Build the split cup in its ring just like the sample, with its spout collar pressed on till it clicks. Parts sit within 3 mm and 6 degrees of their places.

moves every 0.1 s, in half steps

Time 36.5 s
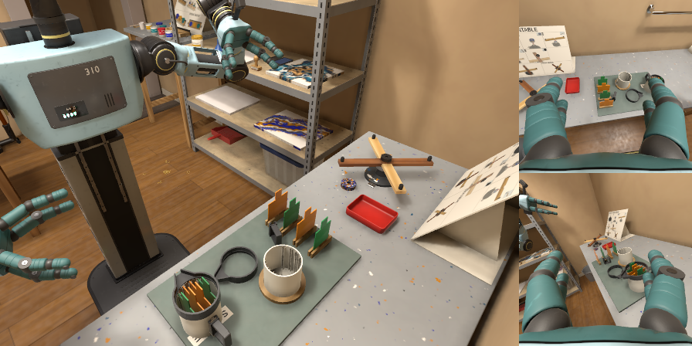C537 R416603340592507539536528411111t519434631i519566631m481566631r481434631e311624366 L493568441549550429419497442112t519566631i519434631m481434631r481566631e472598530

R498498502 L498498502
R498482502
R498456502
R498430502
R498412502
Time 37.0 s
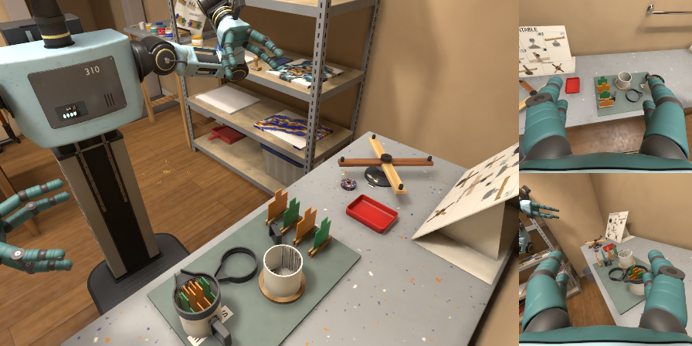C537 R416596340592507539536528411111t519434631i519566631m481566631r481434631e311622364 L493568441549550429419497442112t519566631i519434631m481434631r481566631e472598530

R498424502
R498450502
L498500502
hold
hold
hold
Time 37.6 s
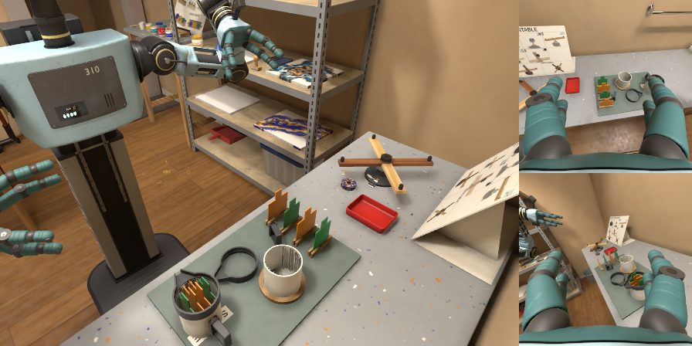C537 R416588340592507539536528411111t519434631i519566631m481566631r481434631e312618360 L493568441549550429419497442112t519566631i519434631m481434631r481566631e472598530

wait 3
R498498502
hold
hold
B501500501
B507504510
B517509525
B528516542
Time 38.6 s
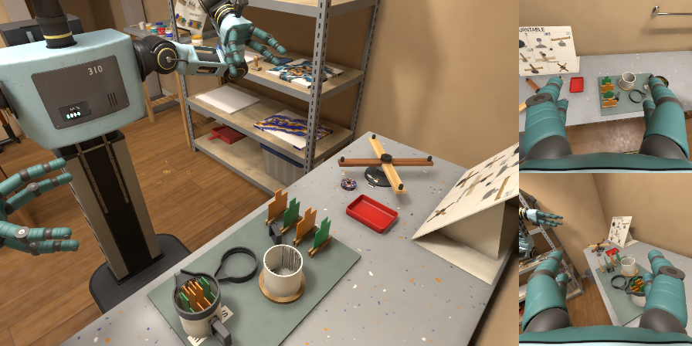C537 R425587341590507544540528413111t519434631i519566631m481566631r481434631e319618358 L497567445553550431422497438112t519566631i519434631m481434631r481566631e473598532

B538521555
R510502502 B544525565
B547527570
B547528570
B543526565
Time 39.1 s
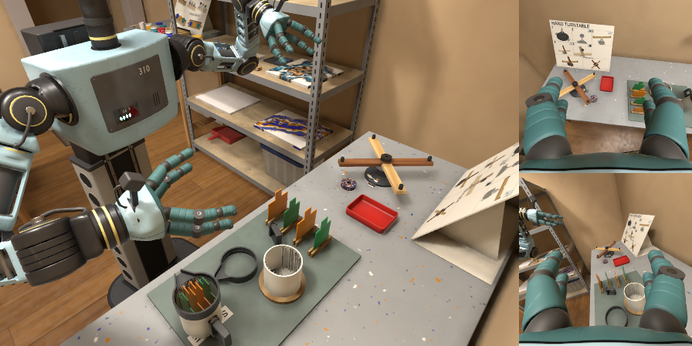C537 R480588351577507564560528425111t519434631i519566631m481566631r481434631e369618343 L526568470567550445439497421112t519566631i519434631m481434631r481566631e479598548

B537522556
B529516543
B518510526
hold
hold
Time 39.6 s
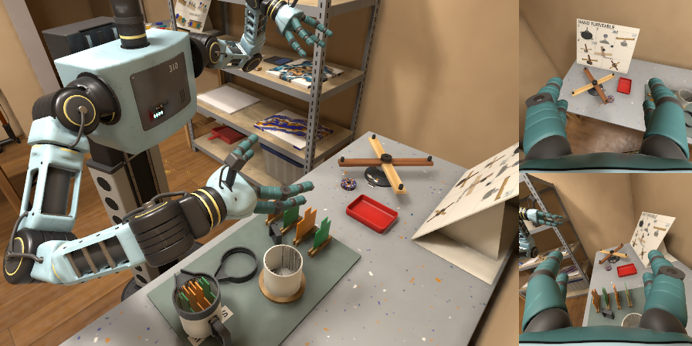C537 R503587362569507572568528432111t519434631i519566631m481566631r481434631e398618340 L536568485573550453447496415112t519566631i519434631m481434631r481566631e481598558

hold
hold
hold
hold
hold
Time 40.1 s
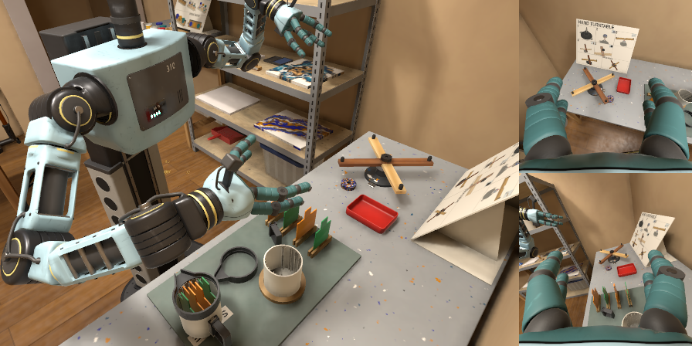C537 R503588361569507572568528432111t519434631i519566631m481566631r481434631e398618340 L535568484573550453447496415112t519566631i519434631m481434631r481566631e481598558

hold
hold
hold
hold
hold
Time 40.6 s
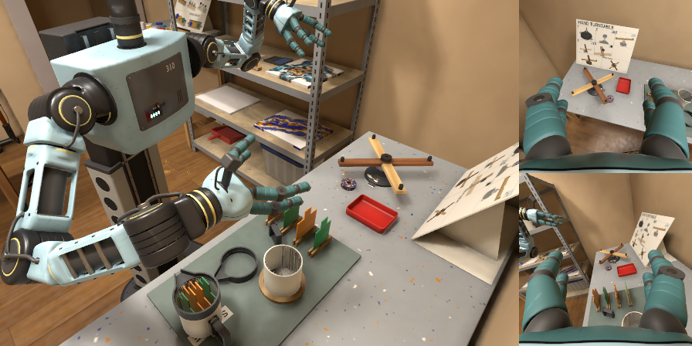C537 R502587361569507572567528432111t519434631i519566631m481566631r481434631e398618340 L535568484573550453447497415112t519566631i519434631m481434631r481566631e481598558

Le514512486
Le526524474
Le536534461
Le540538454
R496500499 L500500500t500495500i500505500m500505500r500495500e540538450
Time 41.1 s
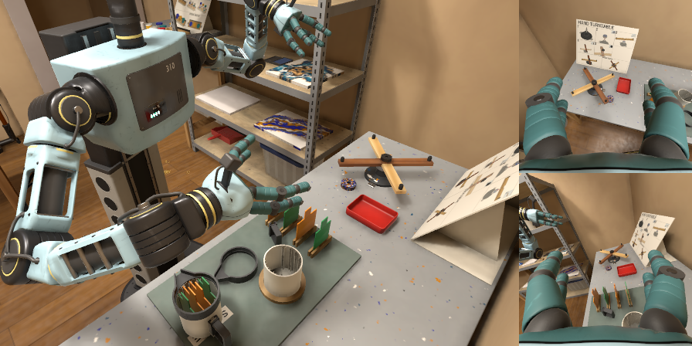C537 R502587361570507572567528432111t519434631i519566631m481566631r481434631e398618340 L535568484573550453447496415112t519566631i519434631m481434631r481566631e486603553

R484500487 L519512493502502500500t500488500i500512500m500512500r500488500e529532458
R466498472 L541524482504504503500t500488500i500512500m500512500r500488500
R447498451 L554534450503506505500t500489500i500511500m500511500r500489500
R431500437 L553536417503506505500t500489500i500511500m500511500r500489500
R424500429 L539544391503506505500t500489500i500511500m500511500r500489500e532440503
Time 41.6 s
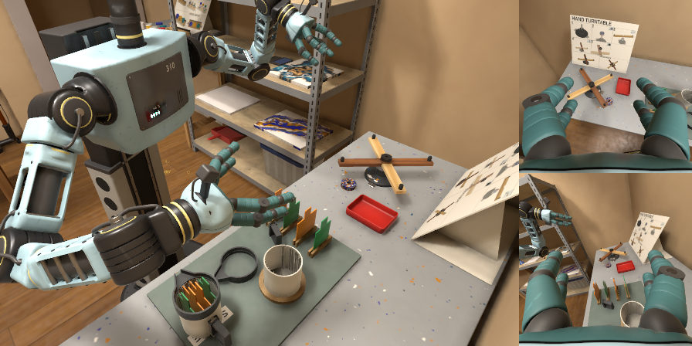C537 R494587353570507571567528431111t519434631i519566631m481566631r481434631e393618340 L544573476570553452445497417081t519548631i519451631m481451631r481549631e491604549

R424500429 L525552378503506505500t500489500i500511500m500511500r500489500e546456479
R435500439 L507560378503506505500t500489500i500511500m500511500r500489500e554486452
R445498451 L491566377503508505500t500489500i500511500m500511500r500489500
R464498468 L476572381503508505500t500488500i500511500m500511500r500489500
L466576383503510505500t500488500i500512500m500512500r500488500
